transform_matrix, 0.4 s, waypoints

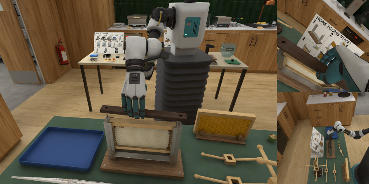R 577 -352 266, 1 7 -100, 98 -17 0, 26, tips 16 25 124, 20 66 126, 4 66 125, -12 65 121, -27 62 109. Base. Camera 1013 -397 599, -86 7 -50, 9 100 -2
matrix: 0.174 0.985 0.012 0.577 0.982 -0.175 0.067 -0.352 0.068 0.000 -0.998 0.266; gripper: 0.026; thumb: 0.016 0.025 0.124; index: 0.020 0.066 0.126; middle: 0.004 0.066 0.125; ring: -0.012 0.065 0.121; little: -0.027 0.062 0.109
base: 0.000 0.000 0.000

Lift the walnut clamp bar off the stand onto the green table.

matrix: 0.177 0.984 0.013 0.551 0.982 -0.177 0.066 -0.347 0.067 0.001 -0.998 0.280; gripper: 0.012; thumb: 0.017 0.053 0.115; index: 0.020 0.049 0.121; middle: 0.005 0.058 0.122; ring: -0.012 0.062 0.121
